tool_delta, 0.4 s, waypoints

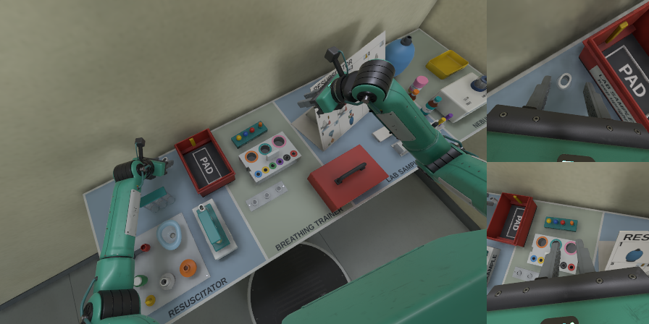R 158 560 451, -50 76 41, 63 0 78, 25. L -355 818 378, 12 82 56, 98 0 -22, 52. Base. Camera 895, -4 91 41, 100 5 0

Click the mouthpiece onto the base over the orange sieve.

R500500500500500500500 L486496546500500500500 B500500500
